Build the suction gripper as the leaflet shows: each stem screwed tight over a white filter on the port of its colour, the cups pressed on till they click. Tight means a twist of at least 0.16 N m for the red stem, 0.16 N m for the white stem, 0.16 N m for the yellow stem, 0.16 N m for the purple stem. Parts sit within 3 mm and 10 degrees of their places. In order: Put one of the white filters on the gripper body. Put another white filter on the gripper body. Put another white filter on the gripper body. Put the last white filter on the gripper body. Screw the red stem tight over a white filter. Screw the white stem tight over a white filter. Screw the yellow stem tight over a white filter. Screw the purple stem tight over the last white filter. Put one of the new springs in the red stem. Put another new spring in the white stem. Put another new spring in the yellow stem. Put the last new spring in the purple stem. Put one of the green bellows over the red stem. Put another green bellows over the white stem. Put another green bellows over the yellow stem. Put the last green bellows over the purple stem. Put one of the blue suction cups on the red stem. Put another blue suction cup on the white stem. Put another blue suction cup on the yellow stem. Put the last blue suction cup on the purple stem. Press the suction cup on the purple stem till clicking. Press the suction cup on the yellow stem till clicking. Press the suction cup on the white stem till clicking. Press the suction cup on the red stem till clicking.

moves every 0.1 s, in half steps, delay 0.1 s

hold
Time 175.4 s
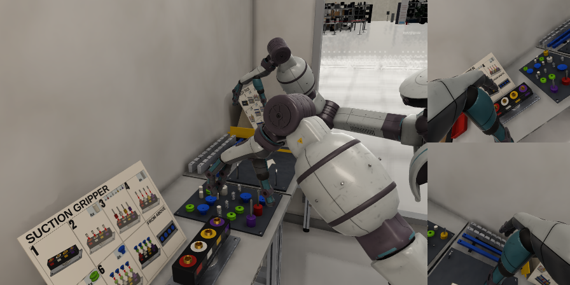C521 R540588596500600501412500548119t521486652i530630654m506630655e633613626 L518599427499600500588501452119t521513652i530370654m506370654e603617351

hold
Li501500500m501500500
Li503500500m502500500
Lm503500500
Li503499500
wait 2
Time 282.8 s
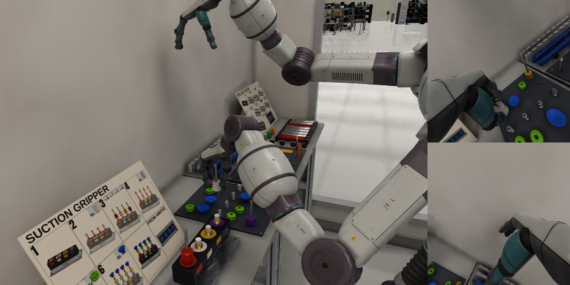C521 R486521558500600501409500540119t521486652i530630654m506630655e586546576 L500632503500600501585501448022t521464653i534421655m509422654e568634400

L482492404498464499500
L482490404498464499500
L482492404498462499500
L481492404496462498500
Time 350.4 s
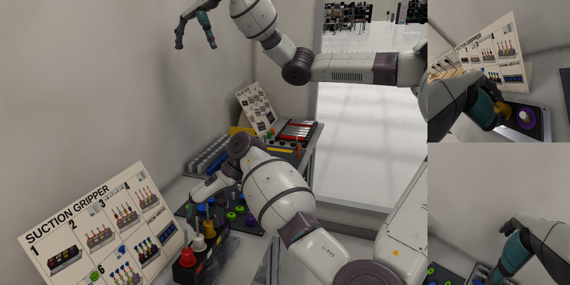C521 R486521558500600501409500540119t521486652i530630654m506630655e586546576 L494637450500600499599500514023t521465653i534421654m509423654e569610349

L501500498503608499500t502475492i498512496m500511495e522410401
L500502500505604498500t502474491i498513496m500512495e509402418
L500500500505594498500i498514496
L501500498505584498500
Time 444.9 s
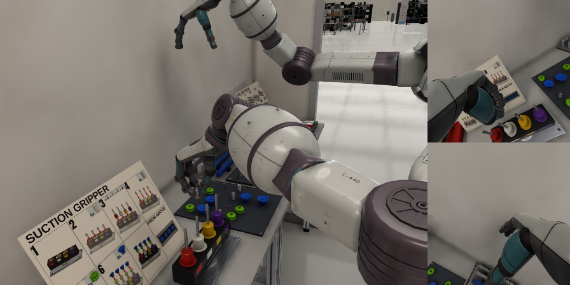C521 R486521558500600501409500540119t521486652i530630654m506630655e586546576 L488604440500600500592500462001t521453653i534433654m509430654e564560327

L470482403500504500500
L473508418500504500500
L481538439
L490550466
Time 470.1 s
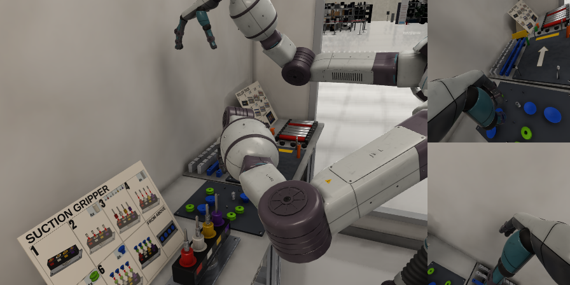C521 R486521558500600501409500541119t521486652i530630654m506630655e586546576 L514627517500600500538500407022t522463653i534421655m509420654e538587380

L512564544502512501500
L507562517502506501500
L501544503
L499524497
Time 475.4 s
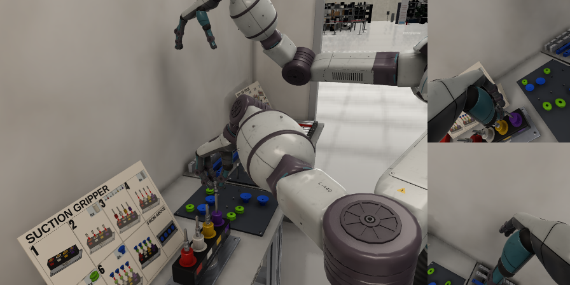C521 R486521558500600501409500541119t521486652i530630654m506630655e586546576 L501610464499600500591500459003t521455653i534433654m509431654e554573342

L500502500
L500508500
L501514503
L501518503
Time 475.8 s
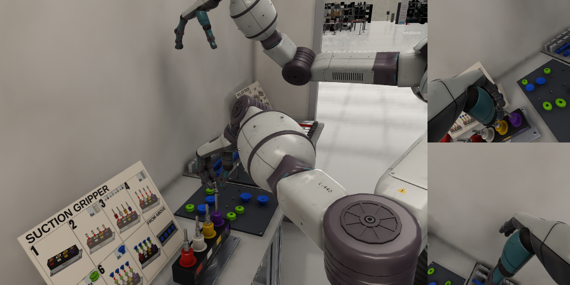C521 R486521558500600501409500541119t521486652i530630654m506630655e586546576 L501611464499600500591501459003t521455653i534433654m509430654e554573341

L500522500
L500534500e504504495
L500546500
L500554500
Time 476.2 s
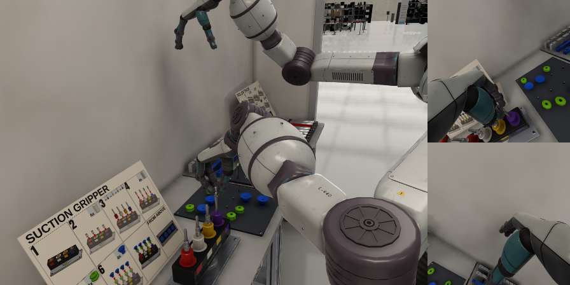C521 R486521558500600501409500541119t521486652i530630654m506630655e586546576 L501616464499600500591500459003t521455653i534433654m509430654e555575341

L500558500
L500548500
L501530498t500496499m500502499
L503514499t500499500i500501500m500501500
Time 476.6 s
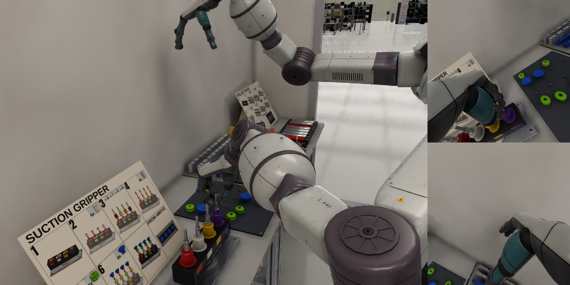C521 R486521558500600501409500541119t521486652i530630654m506630655e586546576 L501627464500600500591500459003t521455653i534433654m509430654e556578341

Lt500501500i500499500m500499500
hold
Lt500501500i500499500m500499500
Lt500501500i500499500m500499500
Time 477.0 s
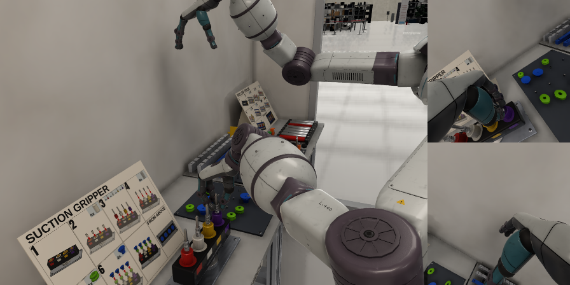C521 R486521558500600501409500541119t521486652i530630654m506630655e586546576 L501629464499600500591500459005t521456653i534432654m509429655e557579341

Lt500503500i500497500m500497500
Lt500507500i500490500m500492500
Li500490500m500492500
Lm500495500
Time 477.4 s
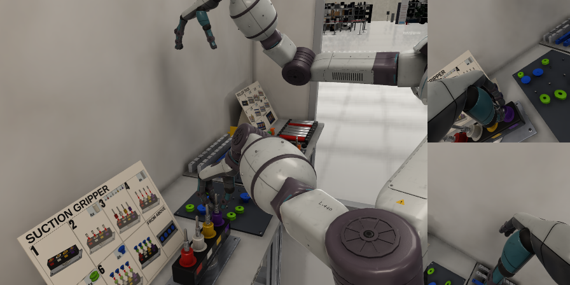C521 R486521558500600501409500541119t521486652i530630654m506630655e586546576 L501629464499600500591500459016t521461653i534426654m509424655e557579341

Li499497500
hold
hold
hold
L500480500
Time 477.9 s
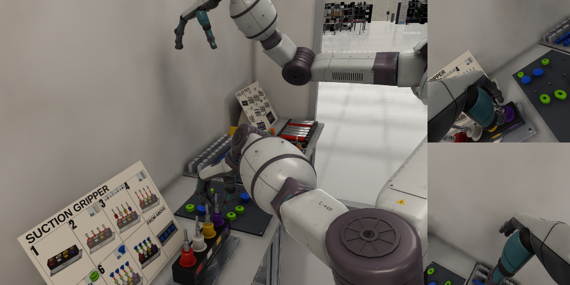C521 R486521558500600501409500541119t521486652i530630654m506630655e586546576 L501629464499600500591500459022t521464653i533421654m509421655e557579341

L499458502
L499432502
L505426509t501502500i500498500m500498500e483474507
L516452535t501505500i500495500m500495500
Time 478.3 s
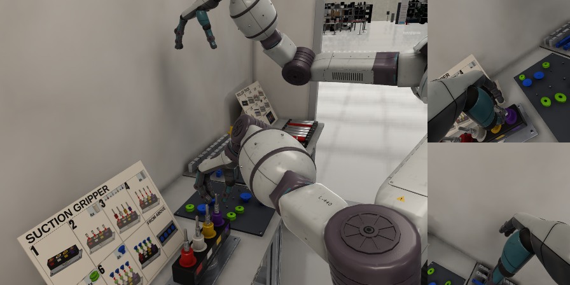C521 R486521557500600501409500541119t521486652i530630654m506630655e586546576 L501621464499600500591501459022t521464653i533421654m509421655e556577341

L531496564t500508500i500492500m500491500
L538534581t500508500i500492500m500492500
L537552583
L538560581
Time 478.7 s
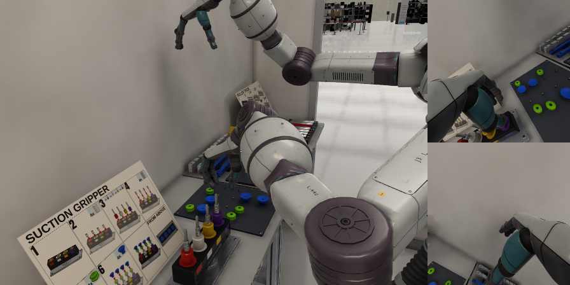C521 R486521558500600501409500541119t521486652i530630654m506630655e586546576 L508619477499600500591501459039t521472653i533412654m509412655e549583354

L539562579e483552572
L539560579e484548573
L537560578e489550573
L535558573e495548569
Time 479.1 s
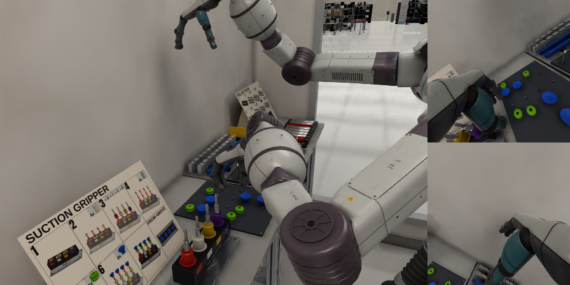C521 R486521557500600501409500541119t521486652i530630654m506630655e586546576 L515631492500600500591500459042t521473653i533411654m509411655e546591366

L530554561
L519544538
L510536516
L503520504
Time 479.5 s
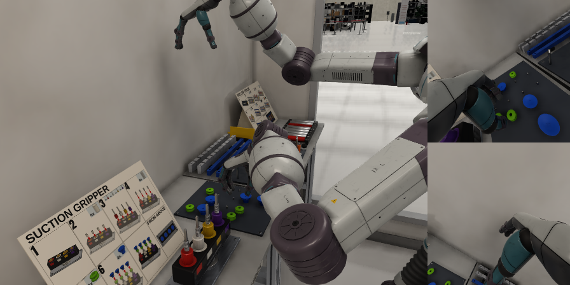C521 R486521558500600501409500541119t521486652i530630654m506630655e586546576 L521643505500600499591500459042t521473653i533411654m509411655e546601379

L502508501
hold
hold
L500520500
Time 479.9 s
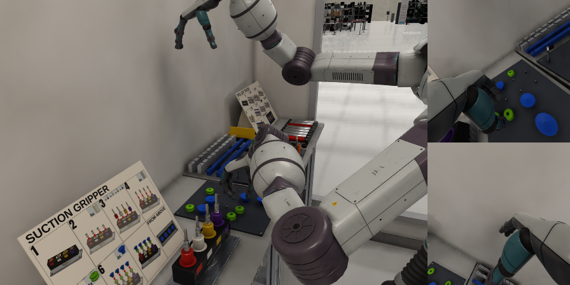C521 R486521557500600501409500540119t521486652i530630654m506630655e586546576 L521644505499600500591500459042t521473653i533411654m509411655e546602379

L500540500
L500556500
L498556499e511516496
L500548500e509512495
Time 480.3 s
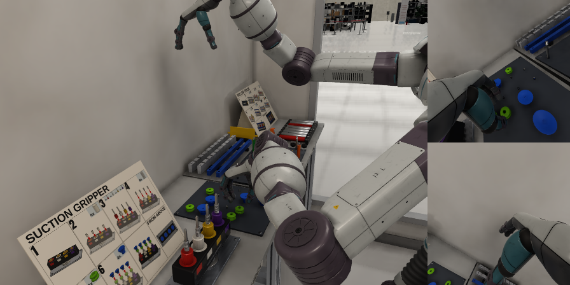C521 R486521558500600501409500541119t521486652i530630654m506630655e586546576 L521653505500600500591500459042t521473653i533411654m509411655e549606378

L500534500e506510496
L500518500
hold
hold
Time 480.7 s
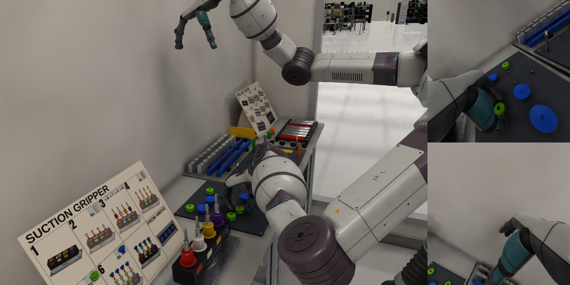C521 R486521558500600501409500541119t521486652i530630654m506630655e586546576 L521659505499600500591500459042t521473653i533411654m509411655e550607378

hold
Lt500498500i500501500m500502500
L500502500t500495500i500504500m500505500
L500502500t500495500m500505500
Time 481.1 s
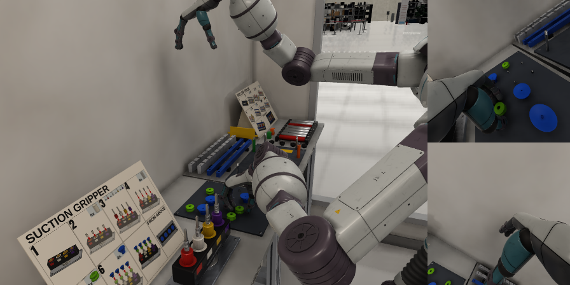C521 R486521558500600501409500541119t521486652i530630654m506630655e586546576 L521659505499600500591501459040t521472653i533411654m509412655e550607378

Lt500495500i500504500m500505500
Lt500496500i500504500m500505500
Lt500496500i500504500m500505500
Lt500496500i500504500m500505500
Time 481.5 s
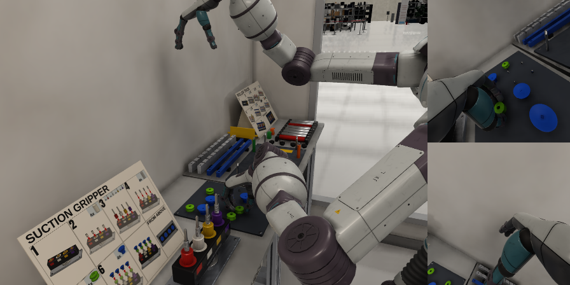C521 R486521558500600501409500541119t521486652i530630654m506630655e586546576 L521659505499600500591500459028t522466653i533417654m509419655e550607378

Lt500496500i500504500m500505500
Lt500501500i500504500m500500499
L500498500t500498499i501500500m500502499
L500480500t500493498i500501499m500504498
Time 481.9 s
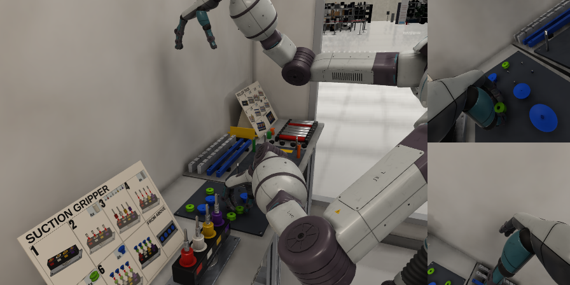C521 R486521558500600501409500541119t521486652i530630654m506630655e586546576 L521659505499600500591500459025t522466653i534420655m509420654e550607378

L500456500t501488497i499502499m500506498
L500428500t500491498m500505498
L500412500e478464505
L498398499i500504499e472458506
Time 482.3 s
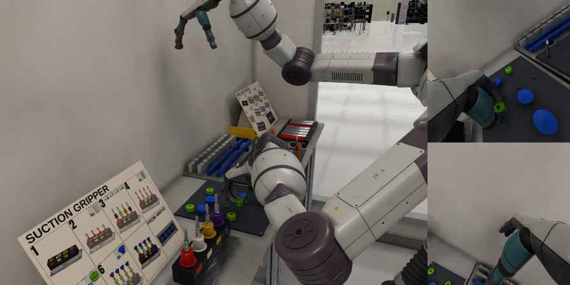C521 R486521557500600501409500541119t521486652i530630654m506630655e586546576 L521646505499600500591501459023t522464653i533420654m509421654e547603378

L497392496t500491498m499505498e472456506
L493396483t501490498i500505499m499505499e476456495
L483398467t501489498e481450480
L472414444e492448454
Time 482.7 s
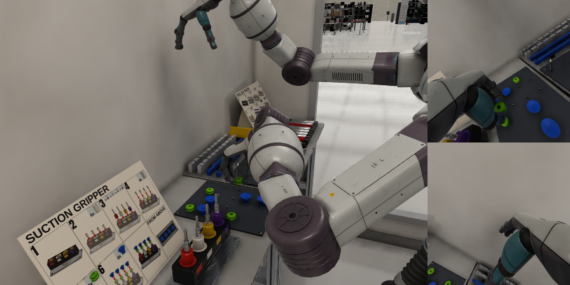C521 R486521558500600501409500541119t521486652i530630654m506630655e586546576 L519624502499600500591501459022t522463653i534420654m508422654e542593377

L465430427i499506498m500505498e504450433
L459454411e517454415
L454470404e528456407
L453484401e536458404
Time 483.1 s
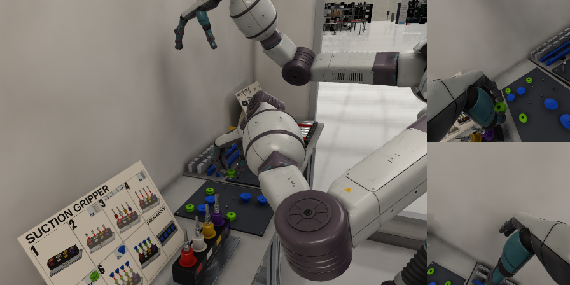C521 R486521558500600501409500540119t521486652i530630654m506630655e586546576 L513614487499600500591501458022t522463653i534420654m509422654e543585365

L451486400e541456407
L453490401e546454411
L453490401
L453486401
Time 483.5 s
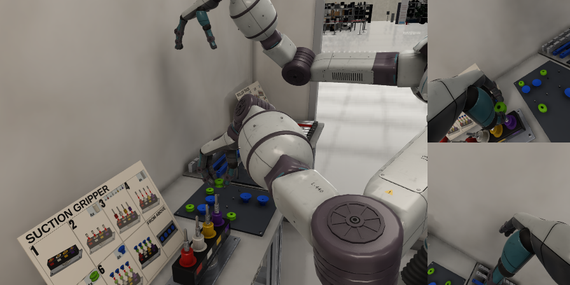C521 R486521558500600501409500541119t521486652i530630654m506630655e586546576 L502611466499600500591501458022t522463653i534420654m509422654e552576346

L454488399
L454490399
L453488401
L453488401
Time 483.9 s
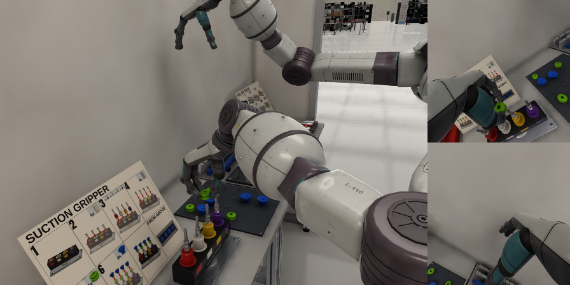C521 R486521557500600501409500540119t521486652i530630654m506630655e586546576 L491608442499600500591500458022t522463653i534420654m509422654e565564327

L455490402
L458504413
L466518428
L479530456
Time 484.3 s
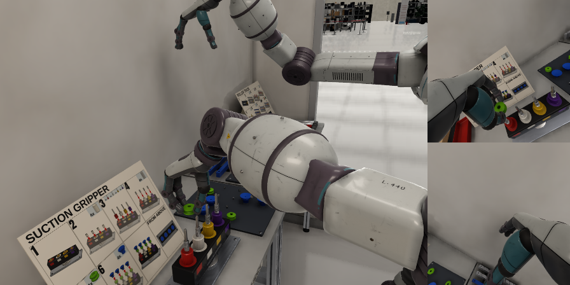C521 R486521557500600501409500540119t521486652i530630654m506630655e586546576 L484608426500600500591500458022t522463653i534420654m509422654e572557320

L491532482
L497524496
hold
hold
